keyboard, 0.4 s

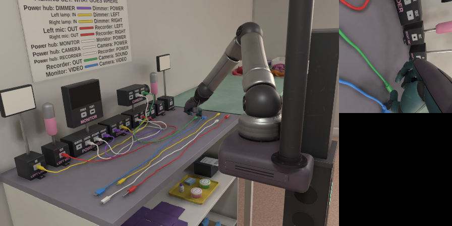R 115 500 1527, 30 82 49, -85 -1 53, 9, tips 18 30 106, 18 64 108, 6 43 75, -10 40 66, -21 39 60. Base. Camera 519, -1 30 95, 100 5 0

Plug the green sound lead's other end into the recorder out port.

> f15 x8 thumb 0 5 0 index 0 -6 0
